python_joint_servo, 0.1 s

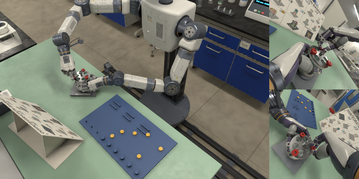R joints 95 45 -100 81 115 -52 -35, 630 -181 122, 0 0 -100, 45 89 0, 8, tips 14 35 124, 24 57 125, 4 60 125, -11 43 56, -22 42 51. L joints 25 2 -43 90 8 -26 94, 591 -165 79, 20 -96 -19, -98 -20 0, 77, tips 15 -1 125, 21 -93 126, 4 -94 126, -13 -94 122, -27 -89 109. Torso joints 631. Base. Camera 971 774 1008, -43 -52 -74, -73 68 -6
right.servo_j([1.654, 0.779, -1.745, 1.412, 2.003, -0.908, -0.618])
right.gripper.move(0.008)
right.move_thumb(0.014, 0.035, 0.124)
right.move_index(0.024, 0.057, 0.125)
right.move_middle(0.004, 0.060, 0.125)
right.move_ring(-0.011, 0.043, 0.056)
right.move_little(-0.022, 0.042, 0.051)
left.servo_j([0.432, 0.031, -0.752, 1.568, 0.137, -0.448, 1.635])
left.gripper.move(0.077)
left.move_thumb(0.015, -0.001, 0.125)
left.move_index(0.021, -0.093, 0.126)
left.move_middle(0.004, -0.094, 0.126)
left.move_ring(-0.013, -0.094, 0.122)
left.move_little(-0.027, -0.089, 0.109)
torso.move(0.631)
base.move(0.000, 0.000, 0.000)

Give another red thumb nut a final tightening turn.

right.servo_j([1.657, 0.779, -1.748, 1.415, 1.999, -0.905, -0.608])
right.gripper.move(0.011)
right.move_thumb(0.013, 0.033, 0.124)
right.move_index(0.024, 0.060, 0.125)
right.move_middle(0.005, 0.063, 0.125)
right.move_ring(-0.011, 0.043, 0.055)
right.move_little(-0.021, 0.041, 0.051)
left.servo_j([0.431, 0.031, -0.751, 1.569, 0.137, -0.448, 1.636])
left.gripper.move(0.062)
left.move_thumb(0.016, -0.020, 0.125)
left.move_index(0.021, -0.083, 0.127)
left.move_middle(0.003, -0.088, 0.126)
left.move_ring(-0.013, -0.091, 0.122)
left.move_little(-0.027, -0.091, 0.109)
